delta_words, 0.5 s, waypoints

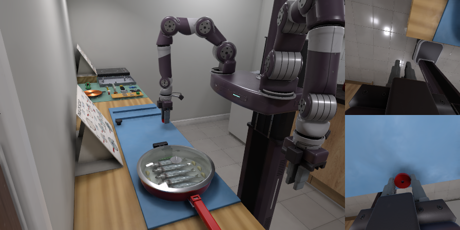R -29 516 1156, 0 100 1, -36 -1 93, 41. L 350 404 497, 0 100 0, -36 0 93, 15. Base. Camera 577, 1 39 92, 100 -2 0

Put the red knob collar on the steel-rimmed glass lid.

R right 22 up 53 near 192 tipnear 1 close 8 L right 0 tipaway 0 B500500500
